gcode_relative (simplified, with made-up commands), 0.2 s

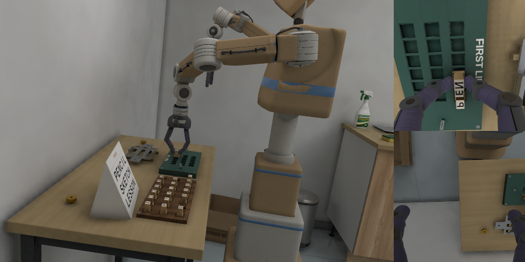R 354 -207 307, 0 0 -100, 0 100 0, 126, tips 0 -74 146, 0 74 147. L 416 115 53, 0 0 -100, 100 8 0, 9, tips 0 13 146, 0 -13 147. Base. Camera 170 1370 443, 13 -96 -23, -98 -16 11

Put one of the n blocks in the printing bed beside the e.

T2 G91 G1 X-0.5 Y1.3 Z0.0 A0.0 B0.0 C0.0 S0.0
